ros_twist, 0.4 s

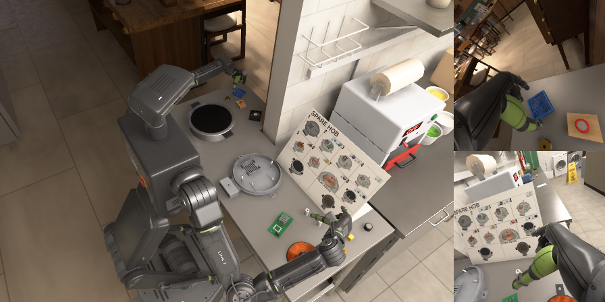R 462 -404 178, 22 79 -57, 96 -27 1, 72, tips 15 -12 123, 15 106 124, 6 44 74, -10 40 66, -21 39 60. L 657 476 54, 1 -3 -100, -92 -39 1, 48, tips 15 -4 124, 15 -90 125, 6 -44 74, -10 -40 66, -21 -39 60. Base. Camera -174 -710 1205, 35 54 -76, 85 -52 2

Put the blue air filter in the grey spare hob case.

right_twist: {linear: {x: 0.000, y: -0.001, z: 0.000}, angular: {x: 0.00, y: 0.00, z: 0.00}}
right_gripper: {position: 0.072}
right_thumb: {thumb_x: 0.000, thumb_y: 0.000, thumb_z: 0.000}
right_index: {index_x: 0.000, index_y: 0.000, index_z: 0.000}
right_middle: {middle_x: 0.000, middle_y: 0.000, middle_z: 0.000}
right_ring: {ring_x: 0.000, ring_y: 0.000, ring_z: 0.000}
right_little: {little_x: 0.000, little_y: 0.000, little_z: 0.000}
left_twist: {linear: {x: 0.013, y: 0.004, z: -0.019}, angular: {x: 0.06, y: 0.02, z: 0.02}}
left_gripper: {position: 0.049}
left_thumb: {thumb_x: 0.000, thumb_y: 0.000, thumb_z: 0.000}
left_index: {index_x: 0.000, index_y: 0.000, index_z: 0.000}
left_middle: {middle_x: 0.000, middle_y: 0.000, middle_z: 0.000}
left_ring: {ring_x: 0.000, ring_y: 0.000, ring_z: 0.000}
left_little: {little_x: 0.000, little_y: 0.000, little_z: 0.000}
cmd_vel: {linear: {x: 0.000, y: 0.000}, angular: {z: 0.000}}
